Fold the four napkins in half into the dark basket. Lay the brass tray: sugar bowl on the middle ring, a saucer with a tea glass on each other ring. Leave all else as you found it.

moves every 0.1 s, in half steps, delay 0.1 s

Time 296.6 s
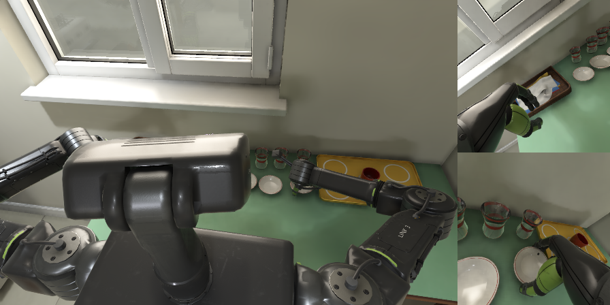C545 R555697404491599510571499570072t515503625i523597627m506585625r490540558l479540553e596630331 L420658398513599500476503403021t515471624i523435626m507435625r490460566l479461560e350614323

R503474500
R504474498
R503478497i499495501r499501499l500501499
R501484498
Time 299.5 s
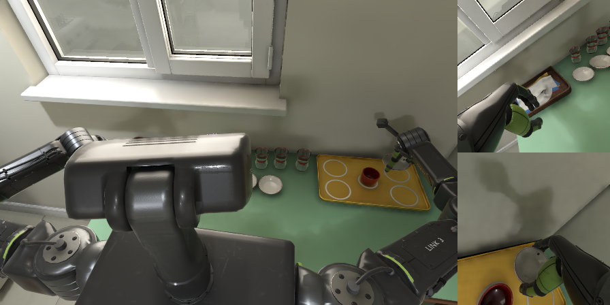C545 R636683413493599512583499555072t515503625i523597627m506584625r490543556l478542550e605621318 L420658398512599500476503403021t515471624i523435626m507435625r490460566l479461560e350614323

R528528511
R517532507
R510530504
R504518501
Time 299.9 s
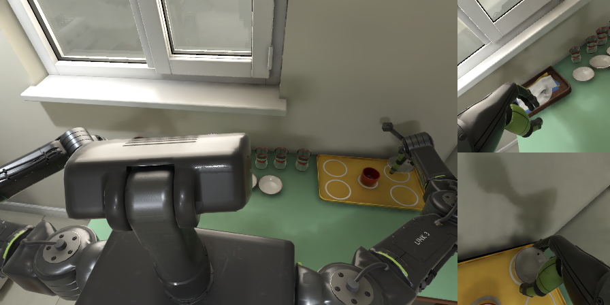C545 R642690415493599512584499554072t515503625i523597627m506584625r490543556l478542550e601625324 L420658398512599500476503403021t515471624i523435626m507435625r490460566l479461560e350614323

hold
hold
hold
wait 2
R497496497
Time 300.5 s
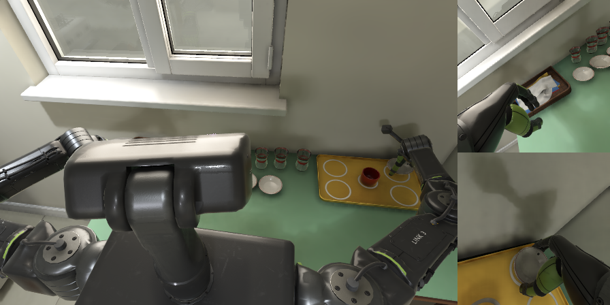C545 R642691415493599513584499554072t515503625i523597627m506584625r490543556l478542550e600627325 L420658398512599500476503403021t515471624i523435626m507435625r490460566l479461560e350614323

hold
hold
hold
R498502499
R498508499
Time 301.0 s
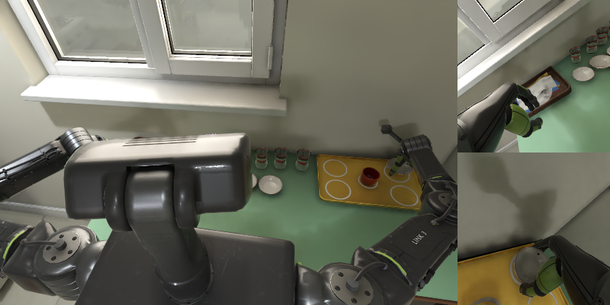C545 R642691415493599513584499554072t515503625i523597627m506584625r490543556l478542550e601627325 L420658398512599500476503403021t515471624i523435626m507435625r490460566l479461560e350614323

R500514500
R500518500
R497516500
R498510499
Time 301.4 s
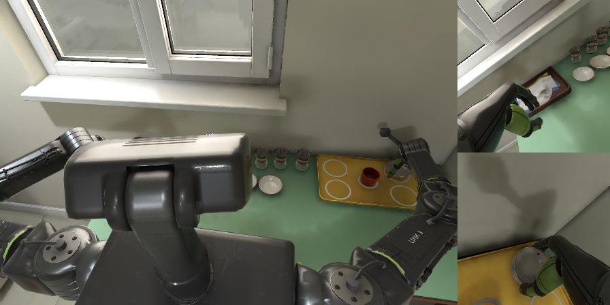C545 R642695416493599512584499554072t515503625i523597627m506584625r490543556l478542550e599628326 L420658398512599500476503403021t515471624i523435626m507435625r490460566l479461560e350614323

hold
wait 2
Rt499506500i500498500m500496499
R498498499t501500500i500499500m500499500
Rt500498500i500502500m500502500
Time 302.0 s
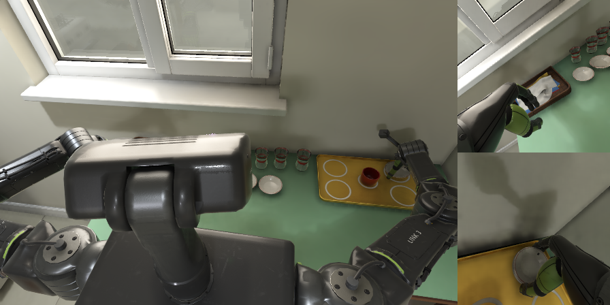C545 R642696416493599513584499554072t515503625i523597627m506584625r490543556l478542550e599629327 L420658398512599500476503403021t515471624i523435626m507435625r490460566l479461560e350614323

Rt500496500i500503499m500504500
Rt500492500i500505499m500516500r500499502l500499501
Rt500491500i500505499m500517500r500496504l501498505
Ri500505499m500512500r500499505l500499504
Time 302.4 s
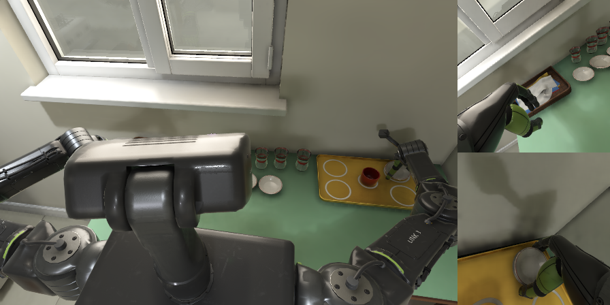C545 R642696416493599513584499554082t515498625i523600626m506591626r490543556l478541551e599629327 L420658398512599500476503403021t515471624i523435626m507435625r490460566l479461560e350614323

Rr500499503l501498504
Ri500499500r500501504l500499504
Rr500500504l501499504
Rl500501503
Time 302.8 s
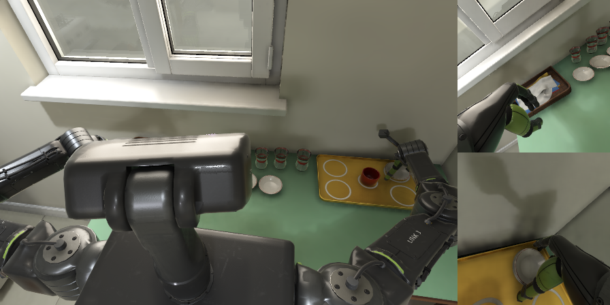C545 R642696416493599513584499554096t515492624i523604625m506603626r490541561l479539556e599629327 L420658398512599500476503403021t515471624i523435626m507435625r490460566l479461560e350614323

Rr500500502l500500502
Rr500500502l500500501
R500490497r500499501
R500476497r500499501
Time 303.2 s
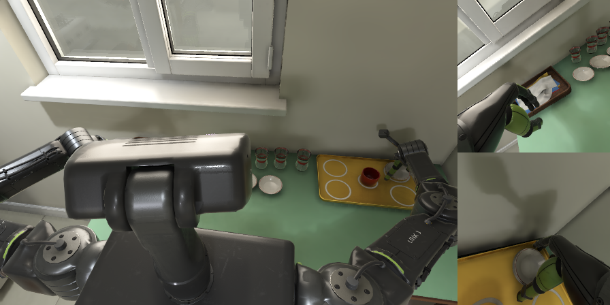C545 R642696416493599513584499554096t515492624i523602625m506603626r490541565l478539559e599629327 L420658398512599500476503403021t515471624i523435626m507435625r490460566l479461560e350614323

R500464497
R497456497
R485454492
R472452486
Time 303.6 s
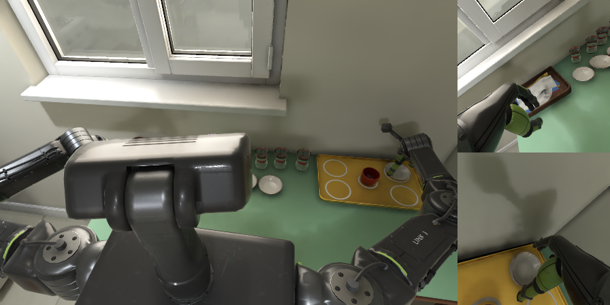C545 R641689415493599513584499554096t515492624i523602625m506603626r490540566l478539560e601626325 L420658398512599500476503403021t515471624i523435626m507435625r490460566l479461560e350614323

R453458480
R437464474
R427476474
R426488475
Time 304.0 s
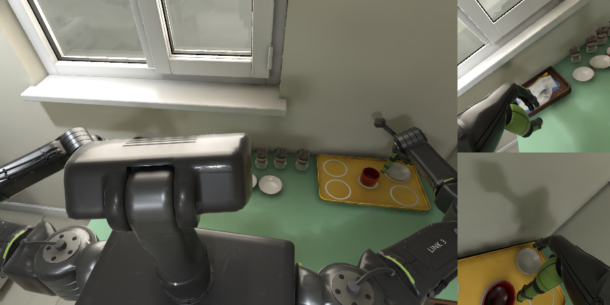C545 R630680411494599513584498554096t515492624i523602625m506603626r490540566l478539560e606621317 L420658398512599500476503403021t515471624i523435626m507435625r490460566l479461560e350614323

R422496477497500500500
R415500479497498500500
R409500479
R405498481497498500500
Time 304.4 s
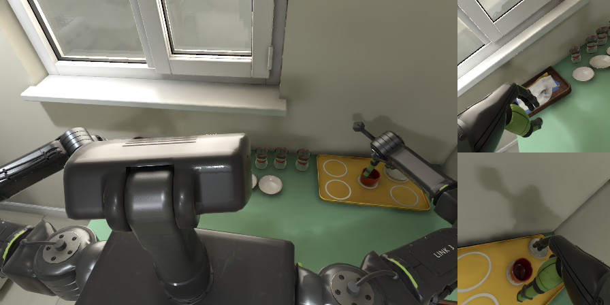C545 R612680406494599512584498554096t515492624i523602625m506603626r490540566l478539560e608620312 L420658398512599500476503403021t515471624i523435626m507435625r490460566l479461560e350614323

R401498482e494492516
R398498482497498500500e490496523
R398498485e485500532
R397498487498498499500e481508537
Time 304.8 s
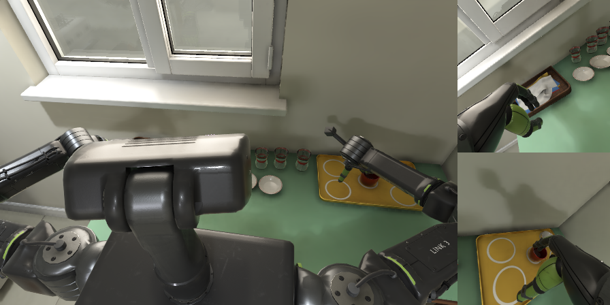C545 R591680403495599511583499555096t515492624i523602625m506603626r490540566l478539560e607619315 L420658398512599500476503403021t515471624i523435626m507435625r490460566l479461560e350614323

R399498491e477508541
R402500494497498500500e472508547
R403500498e465504555
R404502501
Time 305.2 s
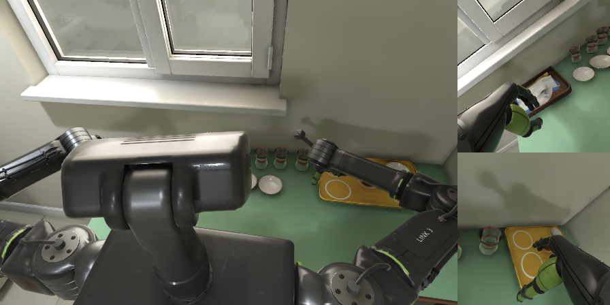C545 R569680401495599509583499556096t515492624i523602625m506603626r490540566l478539560e602621324 L420658398512599500476503403021t515471624i523435626m507435625r490460566l479461560e350613323

R403502505
R407506506
R413510506
R420510507
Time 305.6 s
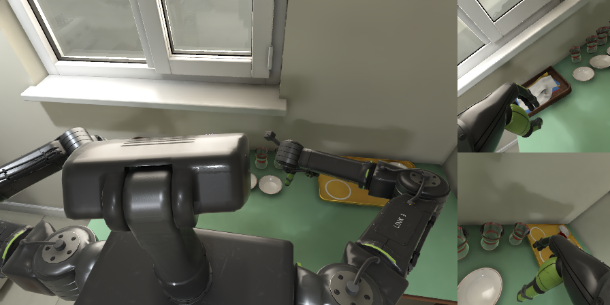C545 R548681403495599509583499556096t515492624i523602625m506603626r490540566l478539560e592623337 L420658398513599500476503403021t515471624i523435626m507435625r490460566l479461560e350614323

R430512507
R441514507
R454516504
R462516504
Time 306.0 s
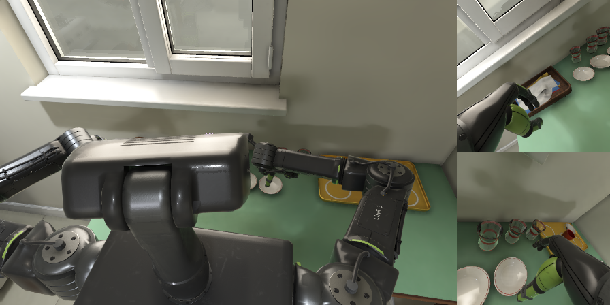C545 R533685405495599509583499556096t515492624i523602625m506603626r490540566l478539560e580626346 L420658398513599500476503403021t515471624i523435626m507435625r490460566l479461560e350614323

R472518502
R480524501503500500500
R489522501
hold
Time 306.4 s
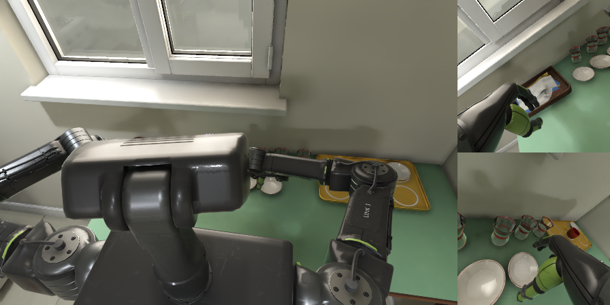C545 R527690405495599509583499556096t515492624i523602625m506603626r490540566l478539560e574629350 L420658398513599500476503403021t515471624i523435626m507435625r490460566l479461560e350614323

hold
hold
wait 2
R504498498
hold
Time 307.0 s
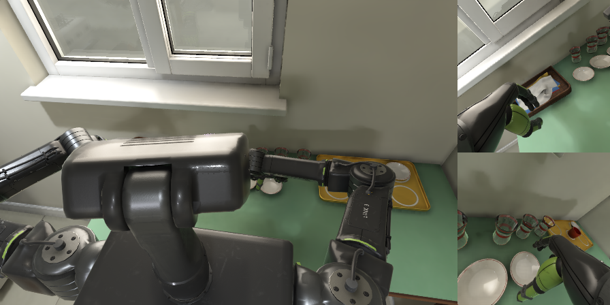C545 R527690406495599510583499556096t515492624i523602625m506603626r490540566l478539560e574630350 L420658398513599500476503403021t515471624i523435626m507435625r490460566l479461560e350614323

hold
hold
R501506498
R501514498
R501520498
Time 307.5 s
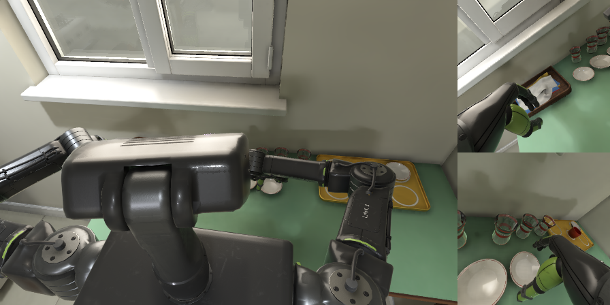C545 R527691406495599510583499556096t515492624i523602625m506603626r490540566l478539560e574630350 L420658398513599500476503403021t515471624i523435626m507435625r490460566l479461560e350614323

R500522500
R500520500
R501516498
R501508498
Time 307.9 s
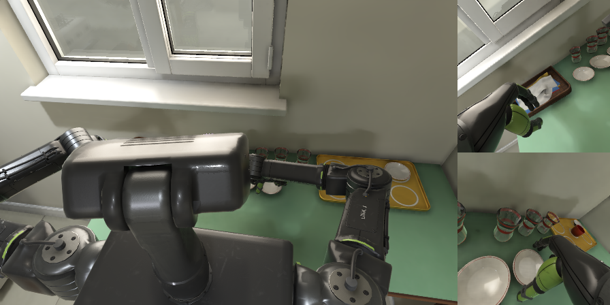C545 R527696406495599510583499556096t515492624i523602625m506603626r490540566l478539560e573632350 L420658398513599500476503403021t515471624i523435626m507435625r490460566l479461560e350614323

hold
hold
Rt500506500i500494500m500496500
hold
Rt500505500m500496500
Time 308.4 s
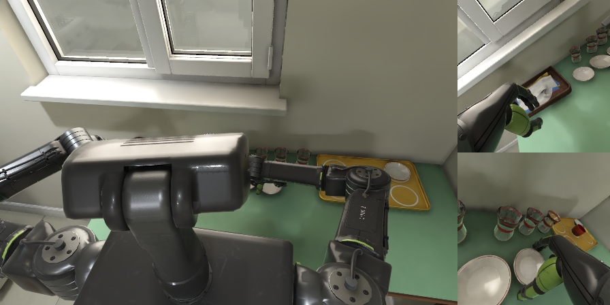C545 R527697406495599510583499556089t515495625i523598626m506601626r490540566l478539560e573633350 L420658398513599500476503403021t515471624i523435626m507435625r490460566l479461560e350614323

Rt500505500i500495500m500496500
Rt500505500i500495500m500496500
Rt500505500i500495500m500495500
Rt499500500i501500500m500495500
Rm500495500
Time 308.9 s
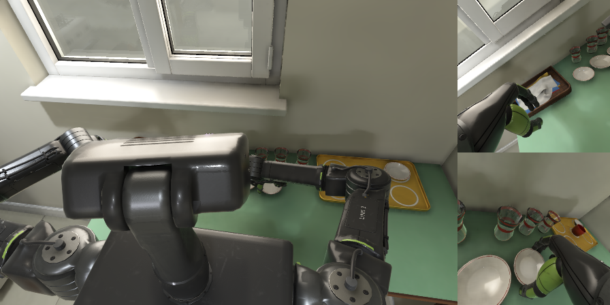C545 R527697406495599510583499556079t515500624i523593625m506594626r490540566l478539560e573633350 L420658398513599500476503403021t515471624i523435626m507435625r490460566l479461560e350614323

Rt500502500i500499500m500500499
Rt501509501i499495501m500499500r500500499
Rt501515501i499493501m500496500r500500497l501500497
Rt501518501i499491501m500493500
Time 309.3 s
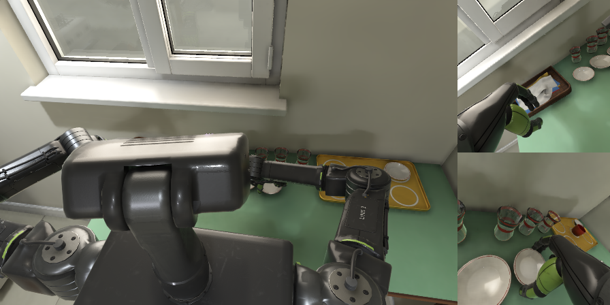C545 R527697406495599510583499556078t515501624i524593625m506593625r490540565l478539559e573633350 L420658398513599500476503403021t515471624i523435626m507435625r490460566l479461560e350614323

Rt501516500r500500497
Rr500500497l501501497
Ri500490500
Rr500500497
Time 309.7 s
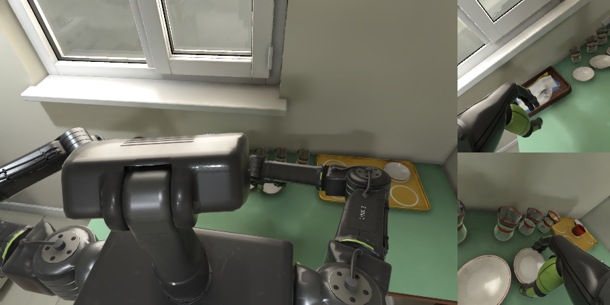C545 R527697406495599510583499556076t515502624i524593625m506593625r490540561l479540555e573633350 L420658398513599500476503403021t515471624i523435626m507435625r490460566l479461560e350614323

Rr500500497l500500498
hold
R503490497r500501498l500500498
R503480497
